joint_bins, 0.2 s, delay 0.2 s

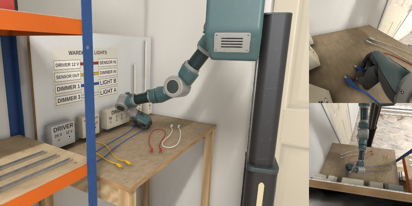R joints 31 3 16 43 -47 -94 161, 483 -394 -4, 16 -44 -88, -94 -34 0, 1, tips 18 34 106, 19 58 107, 6 43 71, -10 40 63, -21 39 57. Torso joints 915. Base. Camera 18 924 442, 28 -94 -21, -96 -29 2

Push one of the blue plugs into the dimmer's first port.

126 127 128 137 128 123 123 0 128 132 127 129 125 127 128 128 127 128 128 127 128 128 127 128 128 128 128
